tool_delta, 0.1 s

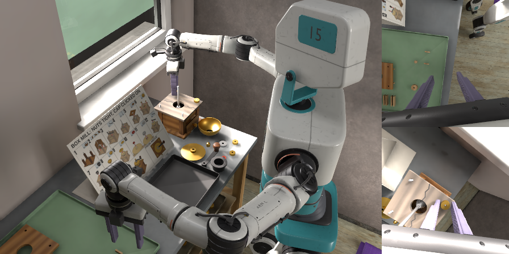R -70 1081 1522, 0 100 0, 8 0 100, 31. L -174 988 673, 0 100 0, 96 0 -27, 64. Base. Camera 1215, 0 65 76, 100 0 0

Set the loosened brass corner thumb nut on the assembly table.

R500500501500500560500 B500500500
